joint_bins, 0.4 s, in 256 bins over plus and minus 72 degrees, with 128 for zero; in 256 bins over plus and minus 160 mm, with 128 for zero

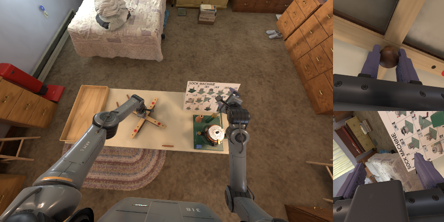R joints -3 13 0 121 3 -66 116, 552 -324 433, 79 -15 -59, -53 31 -79, 94. L joints 56 9 -112 27 -47 5 -164, 525 224 75, 0 0 -100, -98 20 0, 32. Torso joints 667. Base. Camera 216 4 1014, 36 2 -93, 7 -100 0

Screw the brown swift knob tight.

128 128 128 128 128 128 128 255 128 128 128 129 128 128 128 125 128 128 128 128
